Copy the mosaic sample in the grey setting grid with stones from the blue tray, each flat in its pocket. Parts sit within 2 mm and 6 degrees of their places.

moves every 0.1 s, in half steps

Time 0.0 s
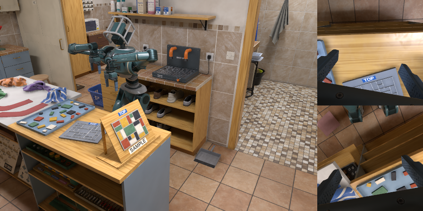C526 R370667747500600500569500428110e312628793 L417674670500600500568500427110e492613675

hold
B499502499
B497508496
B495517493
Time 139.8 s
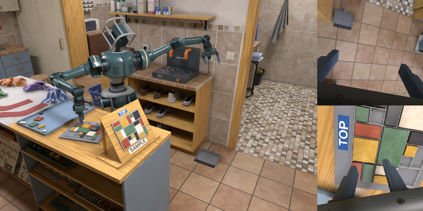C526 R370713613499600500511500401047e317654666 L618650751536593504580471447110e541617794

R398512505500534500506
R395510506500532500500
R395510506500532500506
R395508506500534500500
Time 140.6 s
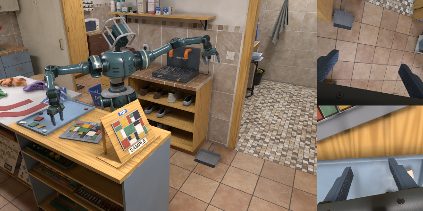C526 R329717616500600500466500406065e303646685 L618650751536593504580471447110e541617794

R396504504500532500500
R401504504502534501500
R407506505499534502500
R425508504499534502500
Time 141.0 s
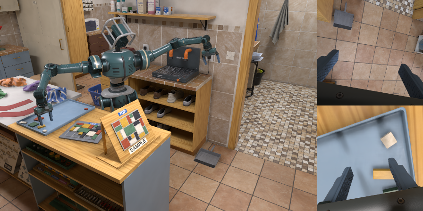C526 R306718617500600501442500418065e301644689 L618650751536593504580471447110e541617794

R441508503500532500500
R462508502500524500500
R475508501500516500500
R488504501
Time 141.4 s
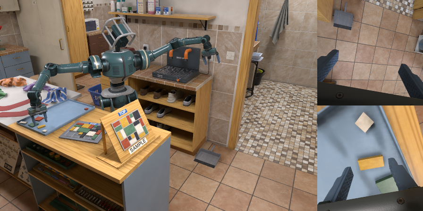C526 R297720617500600501429500429065e301644689 L618650751536593504580471447110e541617794

hold
R501500498499500502500
hold
R500500500
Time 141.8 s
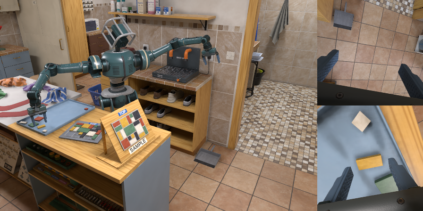C526 R296720617499600500428500431065e301644689 L618650751536593504580471447110e541617794

R499502502
R501514503
R500526504
R500528504503502499500
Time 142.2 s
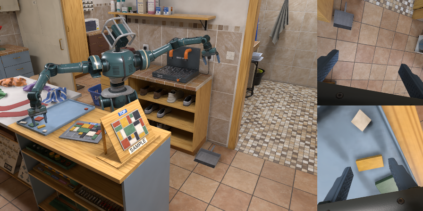C526 R296723618499600500428500431065e301644689 L618650751536593504580471447110e541617794

R499520502
R500512500500500500500
R500506500
R500502500
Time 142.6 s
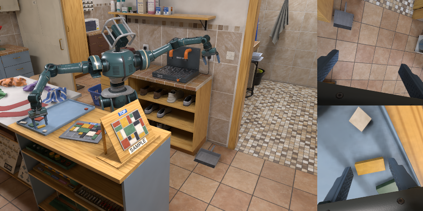C526 R296726618499600501427500431065e302644688 L618650751536593504580471447110e541617794

hold
R500500500500500500481
hold
hold
